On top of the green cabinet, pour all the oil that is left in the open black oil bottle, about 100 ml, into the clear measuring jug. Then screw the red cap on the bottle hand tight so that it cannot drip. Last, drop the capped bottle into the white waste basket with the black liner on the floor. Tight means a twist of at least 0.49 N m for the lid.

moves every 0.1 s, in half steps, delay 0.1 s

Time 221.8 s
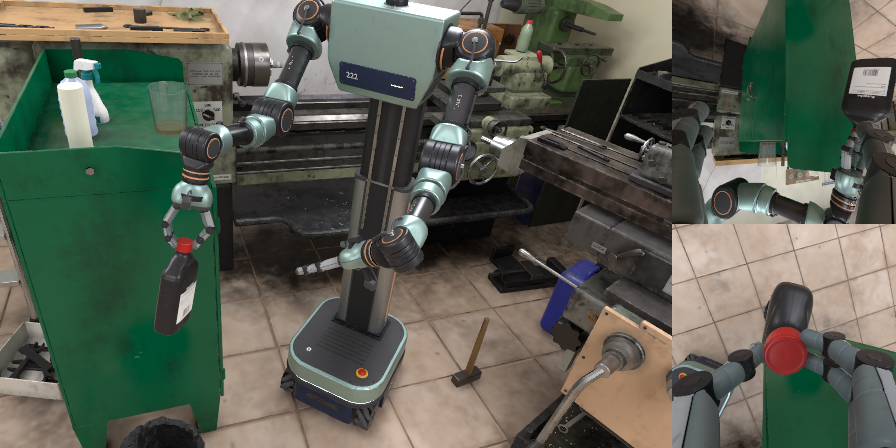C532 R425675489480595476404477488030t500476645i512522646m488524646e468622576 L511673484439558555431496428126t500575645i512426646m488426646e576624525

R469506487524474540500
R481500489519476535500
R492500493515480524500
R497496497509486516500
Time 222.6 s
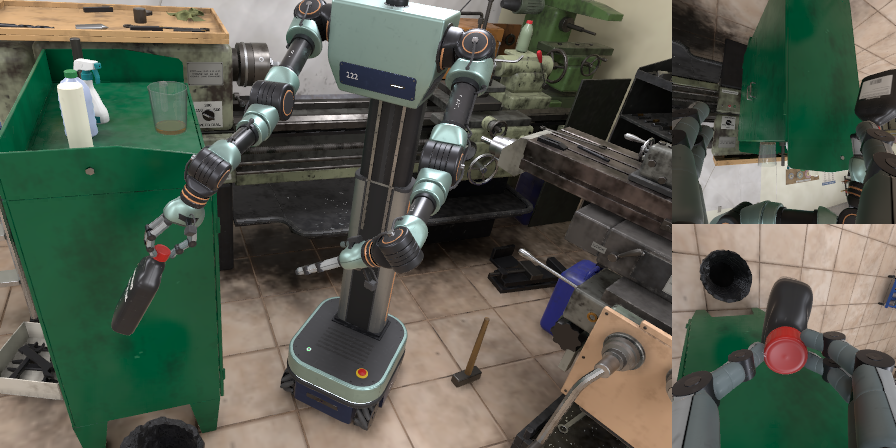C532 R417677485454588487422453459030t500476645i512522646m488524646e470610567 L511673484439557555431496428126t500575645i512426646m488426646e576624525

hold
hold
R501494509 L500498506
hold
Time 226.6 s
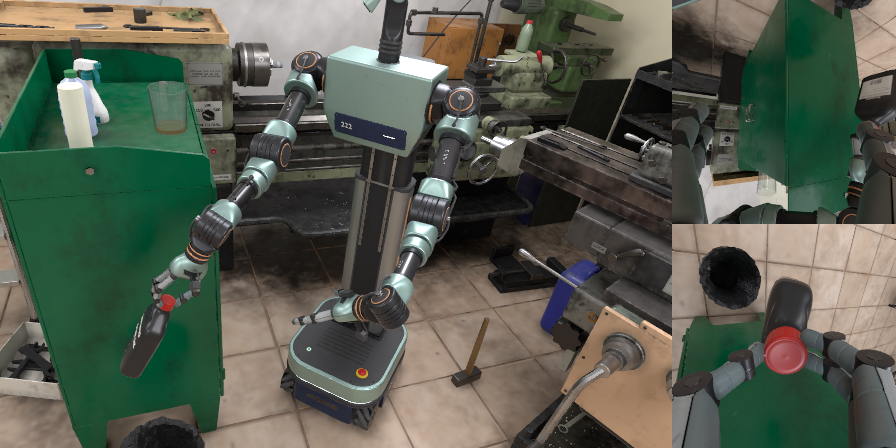C532 R417718485453587487422452459030t500476645i512522646m488524646e470651567 L511715485439558555431496428126t500575645i512426646m488426646e576664525

R502536505e497534497 L502538505e497536497
R502536507e499538497 L501538504e497536497
R502536505e497534497 L501540503e498534495
R502540507e497536497 L501540503e498536495
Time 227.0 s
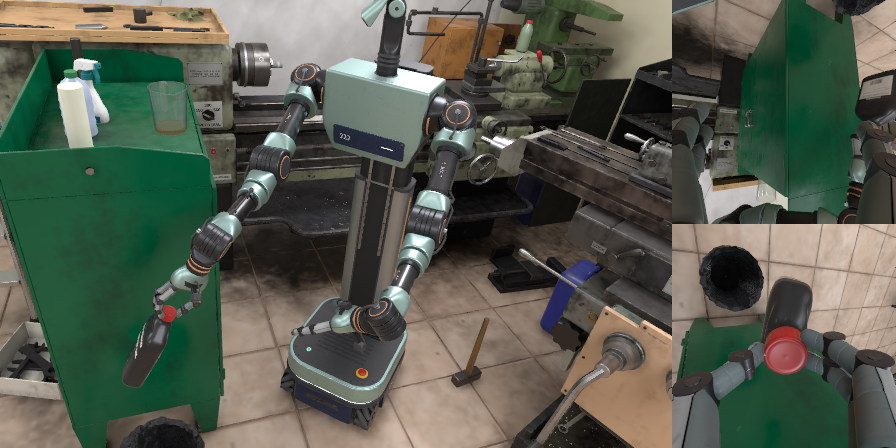C532 R417727485453587487422452459030t500476645i512522646m488524646e470660567 L511724485439558555431496428126t500575645i512426646m488426646e576674525

R501538504e497534497 L501540503e498536495
R502538505e499538497 L502538505e499538497
R502536505e499534497 L501538504e497536497
R502534505e499534497 L501538503e498534495
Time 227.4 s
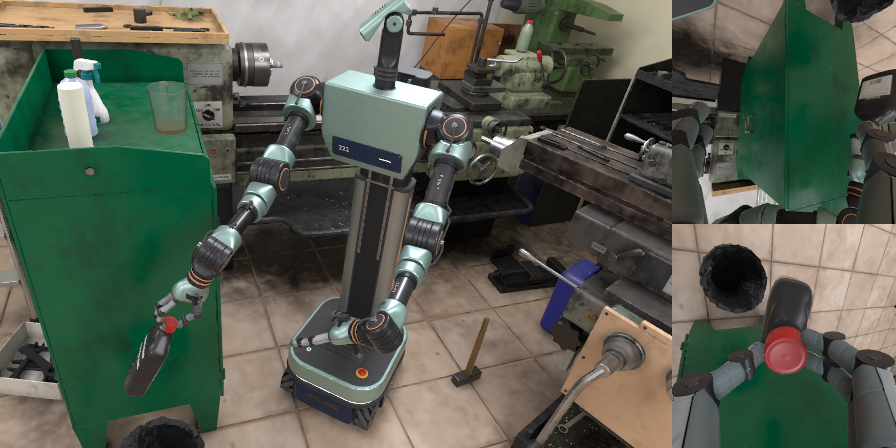C532 R417737485453587487422452459030t500476645i512522646m488524646e470669567 L511733485439557555431496428126t500575645i512426646m488426646e576683525

R502538505e497536497 L501540503e498536495
R502538505e497536497 L501540503e499536497
R502540505e497536497 L502542505e499538497
R501536504e497534497 L501538504e499536497
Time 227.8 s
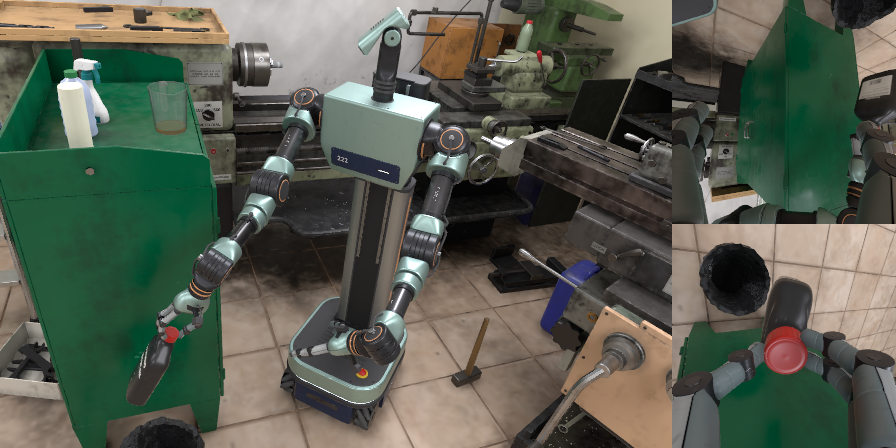C532 R417747485453587487422452459030t500476645i512522646m488524646e470679567 L511743485439558555431496428126t500575645i512426646m488426646e576692525

R502536505e499536497 L501538503e497536497
R502534505e498538499 L501536503e497538497
R502538505e499538497 L503540503e499538497
R501538504e497534497 L501540503e497536497
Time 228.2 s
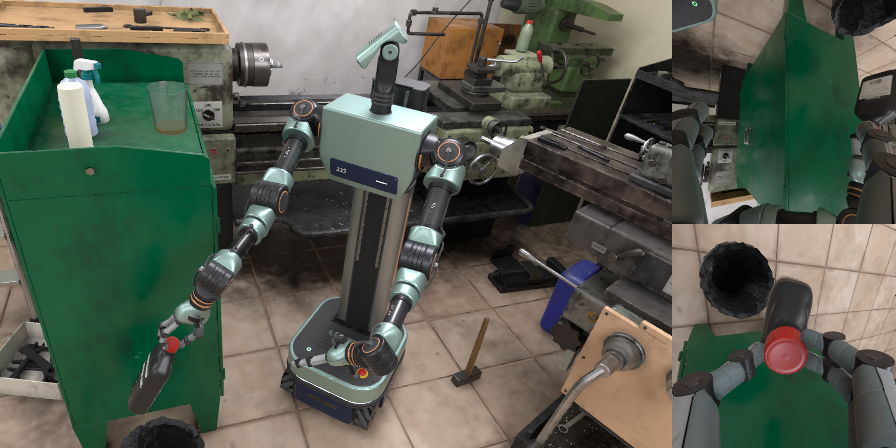C532 R417756485453587487422452459030t500476645i512522646m488524646e470688567 L511752485439558555431496428126t500575645i512426646m488426646e576702525

R502538507e498538499 L501538503e497538497
R501538504e498538499 L501538504e497538497
R502538505e497534497 L501540504e497536497
R502536505e499534497 L501538503e497536497
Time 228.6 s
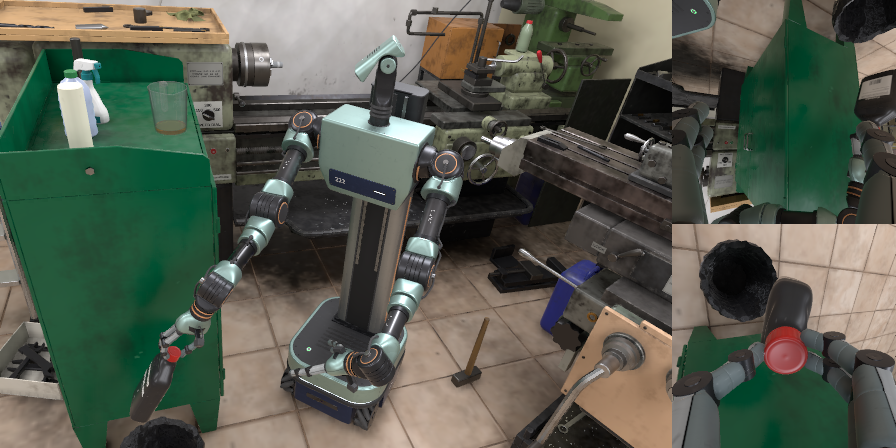C532 R417765485453587487422452459030t500476645i512522646m488524646e470697567 L511761485439557555431496428126t500575645i512426646m488426646e576711525

R502534505e499536497 L501536503e499536497
R502534505e498538499 L501534503e499538497
R501528504e500540500 L501528503e501538498
R501520504e500536500 L501522503e500534500
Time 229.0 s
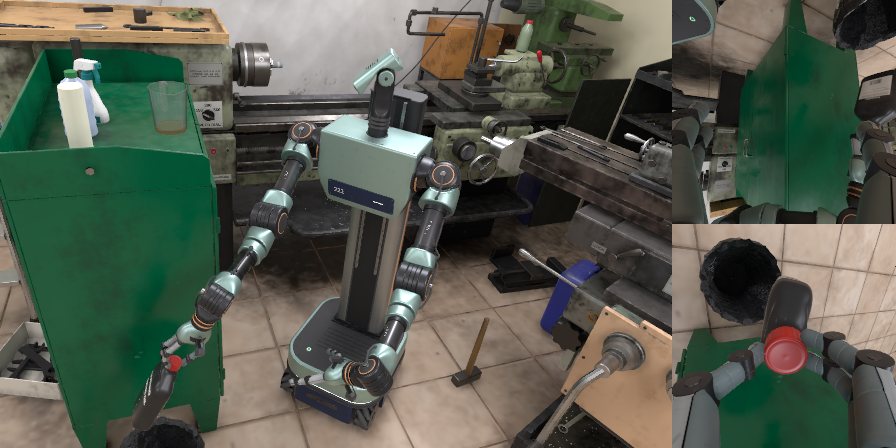C532 R417773486453587487422452459030t500476645i512522646m488524646e470707568 L511770485439558555431496428126t500575645i512426646m488426646e576720525

R502514505e500522500 L501516503e499522497
R502508505e499508497 L501510503e499510497
hold
hold
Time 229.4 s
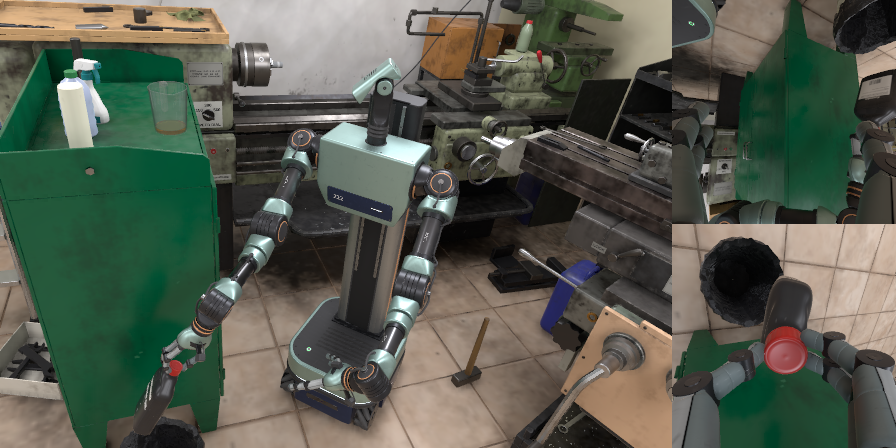C532 R417777486453587487422452459030t500476645i512522646m488524646e470711568 L511773485439558555431496428126t500575645i512426646m488426646e576724525

hold
hold
hold
hold
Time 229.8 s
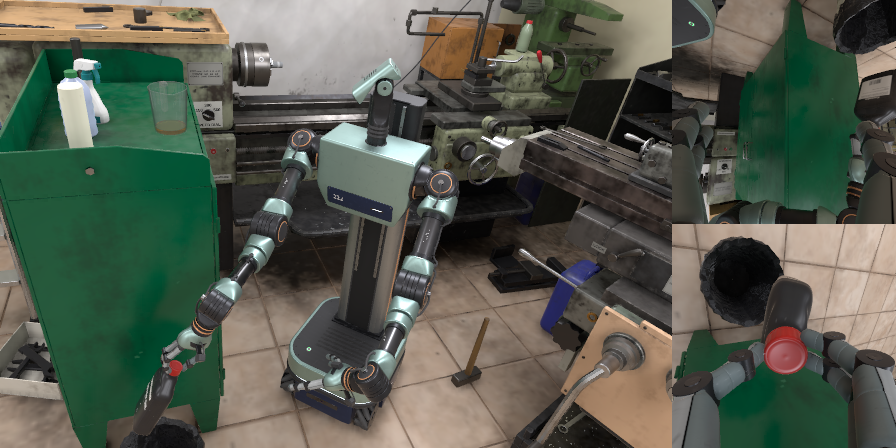C532 R417777486453587487422452459030t500476645i512522646m488524646e470711568 L511773485439558555431496428126t500575645i512426646m488426646e576724525

hold
hold
R503498503 L501500503
R503506503e499504497 L501506503e499504497
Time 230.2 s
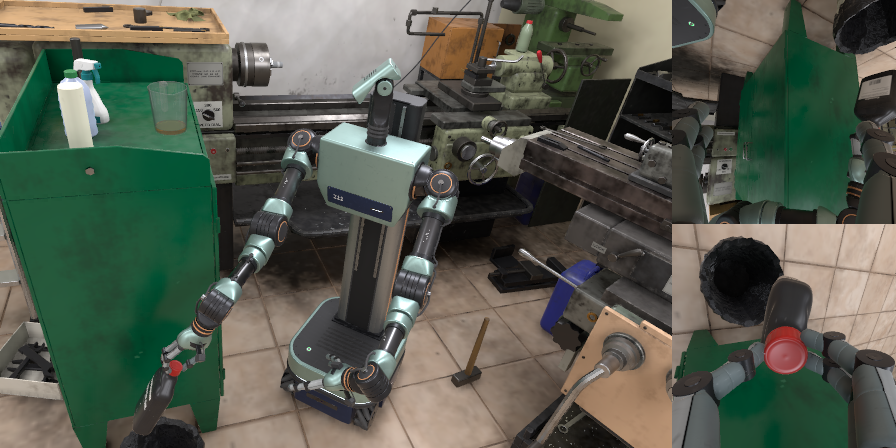C532 R417777486453587487422452459030t500476645i512522646m488524646e470711568 L511773485439558555431496428126t500575645i512426646m488426646e576724525

R501518504e497516497 L501518504e499520497
R501528504e497528497 L501532504e499532497
R501538503e497532497 L501540503e497534497
R501548503e496528494 L501548503e496532494
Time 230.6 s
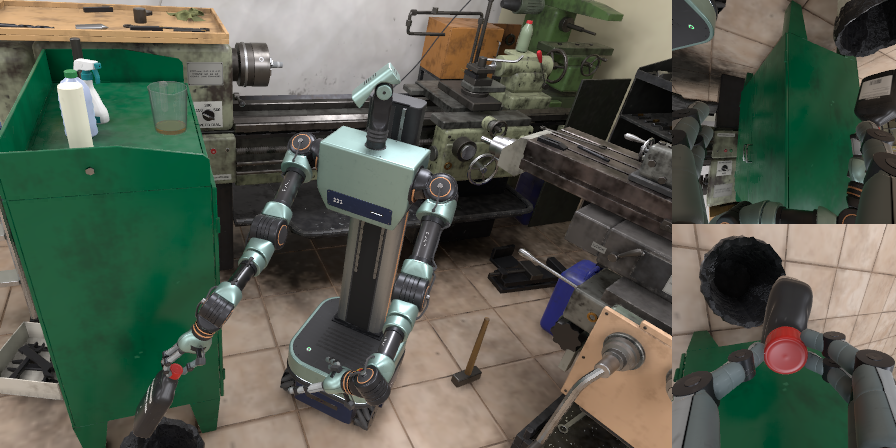C532 R417784486453587487422452459030t500476645i512522646m488524646e470717568 L511780485439557555431496428126t500575645i512426646m488426646e576730525

R501548503e496528494 L501550503e496532494
R501540504e497534497 L501542503e498536495
R502536505e499538497 L501538503e499538497
R503534503e499536497 L501538503e499536497
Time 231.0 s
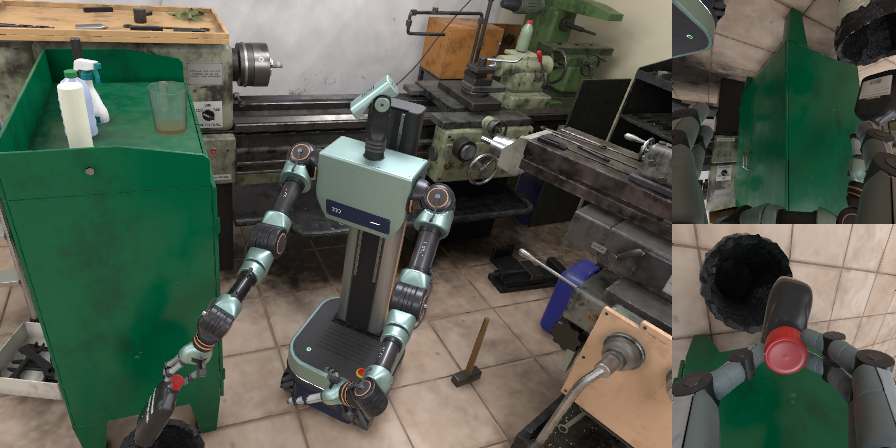C532 R417793486453587487422452459030t500476645i512522646m488524646e470725567 L511790485439557555431496428126t500575645i512426646m488426646e576739525

R503536503t500528487i500478491m500477492e499534497 L501540503e499536497
R501534503e499536497 L501536503e499536497
R501536504e499536497 L501538503e499536497
R501538504e499536497 L501538503e499538497
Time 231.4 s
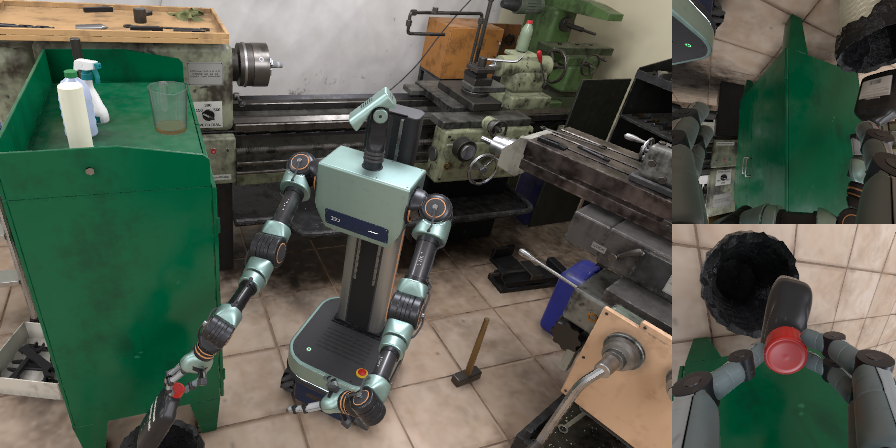C532 R417802486453587487422452459029t500477645i512522646m488524646e470734567 L511799485439557555431496428126t500575645i512426646m488426646e576748525

R501536504e499536497 L501536503e499538497
R501532503e498536499 L501536503e499536497
R503536503e499536497 L501538503e499536497
R502536505e498540499 L499536502e499538497
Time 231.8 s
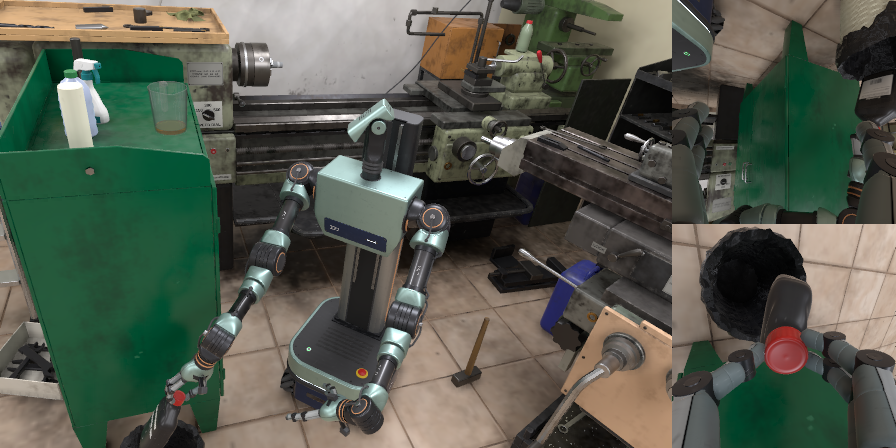C532 R417811486453587487422452459029t500477645i512522646m488524646e470743567 L511808485439557555431496428126t500575645i512426646m488426646e576757525

R501526504e499544502 L499528502e500540500
R501516504e501536503 L501518503e500534500
hold
hold
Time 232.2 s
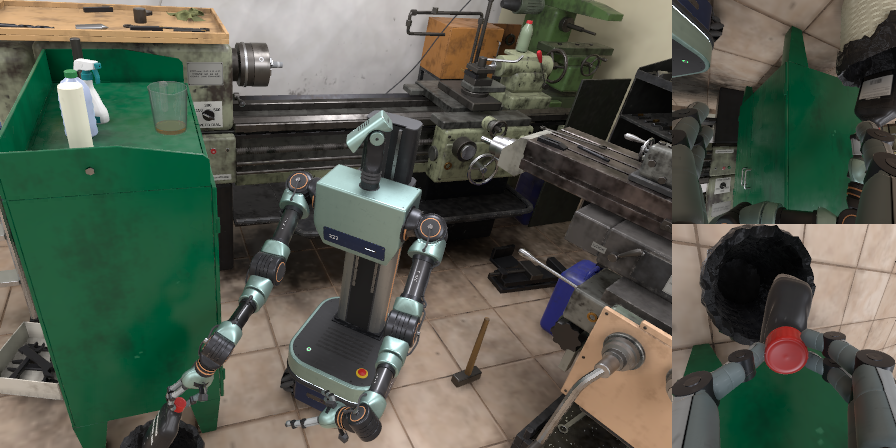C532 R417817486453587487422452459029t500477645i512522646m488524646e470751568 L511814485439558555431496428126t500575645i512426646m488426646e576764525

hold
hold
hold
hold
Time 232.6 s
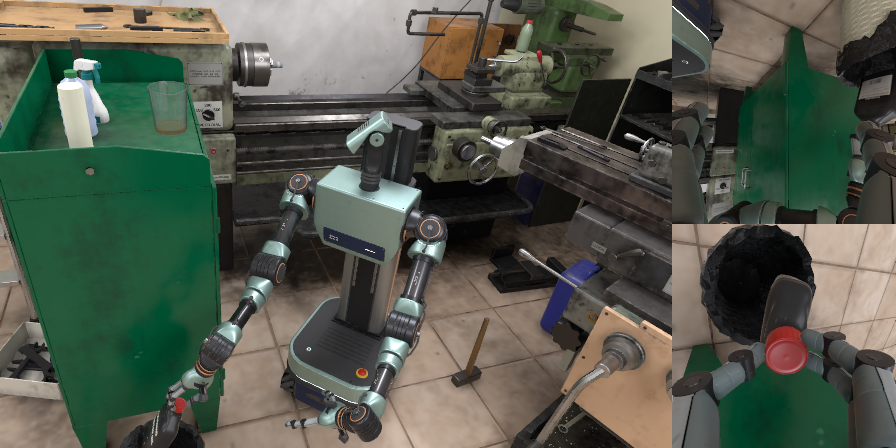C532 R417817486453587487422452459029t500477645i512522646m488524646e470751568 L511813485439558555431496428126t500575645i512426646m488426646e576764525

hold
hold
hold
hold
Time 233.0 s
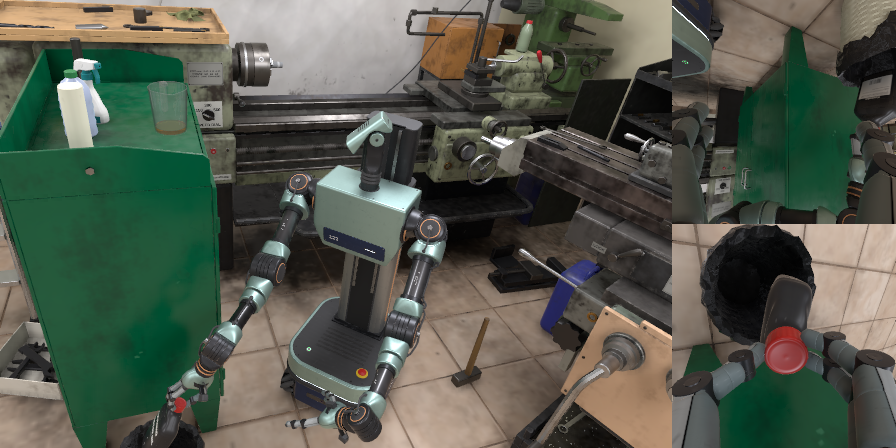C532 R417817486453587487422452459029t500477645i512522646m488524646e470751568 L511813485439558555431496428126t500575645i512426646m488426646e576764525

hold
hold
hold
hold
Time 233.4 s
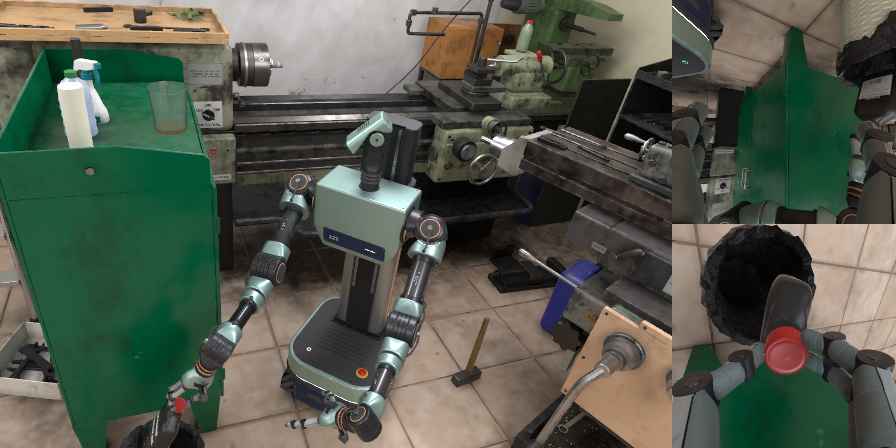C532 R417817486453587487422452459029t500477645i512522646m488524646e470751568 L511813485439558555431496428126t500575645i512426646m488426646e576764525

hold
hold
hold
hold
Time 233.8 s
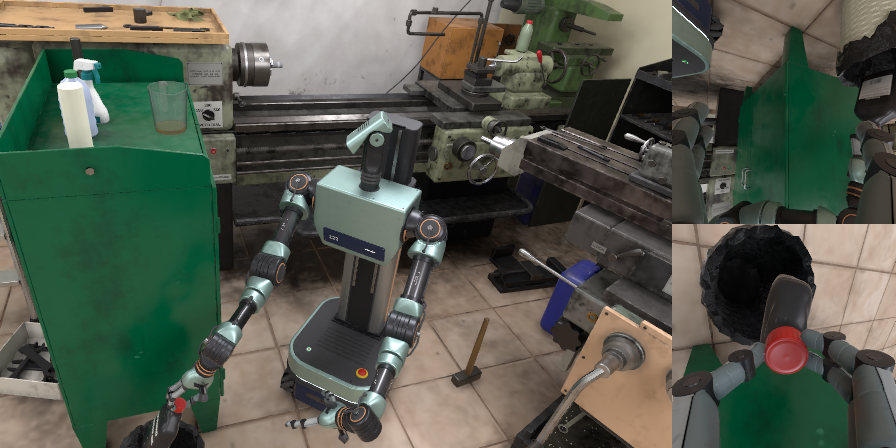C532 R417817486453587487422452459029t500477645i512522646m488524646e470751568 L511813485439558555431496428126t500575645i512426646m488426646e576764525

hold
hold
hold
hold
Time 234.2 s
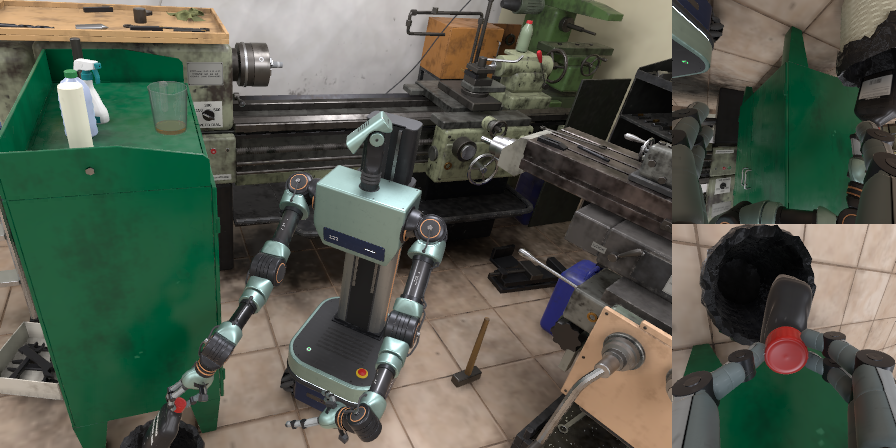C532 R417817486453587487422452459029t500477645i512522646m488524646e470751568 L511813485439558555431496428126t500575645i512426646m488426646e576764525

R501496503t500522491i500482493m500481493
Rt500509497i500493498m500492498
R501496503500500500500t500499500i500501500m500501500
Rt500498500i500502500m500502500
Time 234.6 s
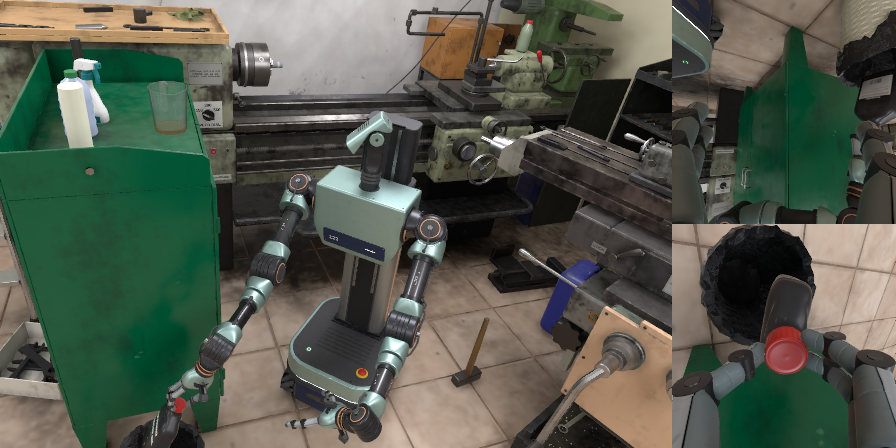C532 R417817486453587487422452459031t500476645i512523646m488524647e470751568 L511813485439557555431496428126t500575645i512426646m488426646e576764525

Rt500497500i500503500m500503500
Rt500497500i500504500m500504500
Rt500489500i500511500m500510500
Rt500488500i500512500m500511500
